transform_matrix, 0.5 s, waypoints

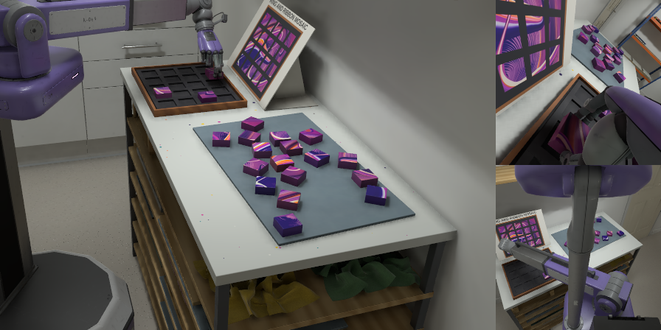R 456 525 62, 0 0 -100, 57 -82 0, 45, tips 15 18 122, 23 79 124, 6 77 123, -8 29 64, -17 31 56. Base. Camera 916 -1380 827, -15 85 -50, 98 20 5
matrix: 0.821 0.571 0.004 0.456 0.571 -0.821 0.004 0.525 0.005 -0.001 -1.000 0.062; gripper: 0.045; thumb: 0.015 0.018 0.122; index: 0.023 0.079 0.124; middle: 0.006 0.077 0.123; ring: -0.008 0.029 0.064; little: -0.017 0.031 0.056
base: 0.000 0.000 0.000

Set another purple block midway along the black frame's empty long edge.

matrix: 0.823 0.567 0.003 0.457 0.567 -0.823 0.003 0.525 0.004 -0.001 -1.000 0.059; gripper: 0.030; thumb: 0.016 0.038 0.117; index: 0.023 0.072 0.123; middle: 0.006 0.064 0.119; ring: -0.008 0.028 0.063; little: -0.017 0.031 0.057
